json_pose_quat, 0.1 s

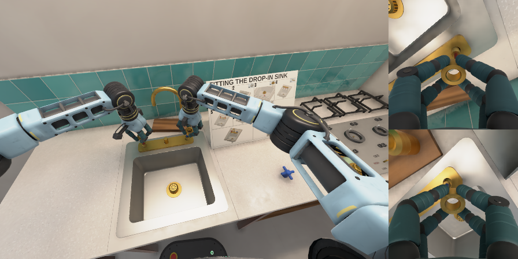R 544 -23 971, 9 4 -99, -54 -84 -9, 9, tips 19 -13 129, 19 12 130, -19 13 130, -19 -13 130. L 531 181 970, 10 -1 -99, 48 88 4, 7, tips 20 11 129, 19 -12 130, -19 -13 130, -19 14 130. Base. Head -5 48. Camera 133 -6 1444, 66 -6 -75, -9 -100 0
{"right": {"position": [0.544, -0.023, 0.971], "rotation": [0.035, -0.957, 0.284, -0.039], "gripper": 0.009, "thumb": [0.019, -0.013, 0.129], "index": [0.019, 0.012, 0.130], "middle": [-0.019, 0.013, 0.130], "ring": [-0.019, -0.013, 0.130]}, "left": {"position": [0.531, 0.181, 0.970], "rotation": [0.052, 0.246, 0.968, 0.007], "gripper": 0.007, "thumb": [0.020, 0.011, 0.129], "index": [0.019, -0.012, 0.130], "middle": [-0.019, -0.013, 0.130], "ring": [-0.019, 0.014, 0.130]}, "base": [0.000, 0.000, 0.000], "head": [-0.089, 0.844]}

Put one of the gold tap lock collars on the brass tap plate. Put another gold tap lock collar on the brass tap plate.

{"right": {"position": [0.559, -0.011, 0.952], "rotation": [0.003, -0.959, 0.284, -0.003], "gripper": 0.001, "thumb": [0.018, -0.002, 0.124], "index": [0.019, -0.008, 0.120], "middle": [-0.019, -0.008, 0.119], "ring": [-0.019, 0.009, 0.119]}, "left": {"position": [0.535, 0.187, 0.950], "rotation": [0.004, 0.246, 0.969, 0.003], "gripper": 0.000, "thumb": [0.019, -0.001, 0.123], "index": [0.019, 0.008, 0.119], "middle": [-0.019, 0.008, 0.120], "ring": [-0.019, -0.009, 0.119]}}
